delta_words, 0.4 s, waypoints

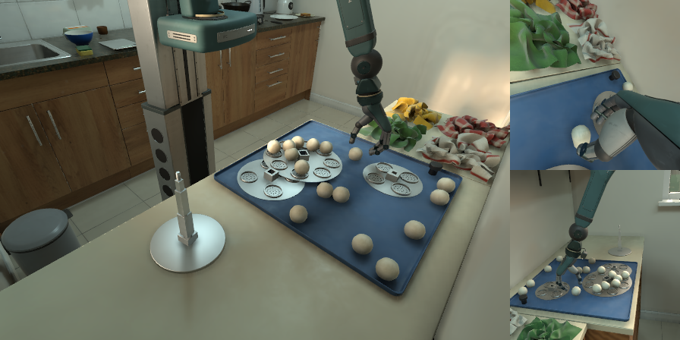R 339 435 744, -29 95 6, 89 29 -34, 49, tips 15 14 125, 21 79 126, 4 78 125. Base. Camera 494, 2 59 81, 100 -3 0

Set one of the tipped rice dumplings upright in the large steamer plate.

R right 2 up 1 away 1 tipnear 2 ccw 10 tipleft 4t500500500i500500500 B500500500
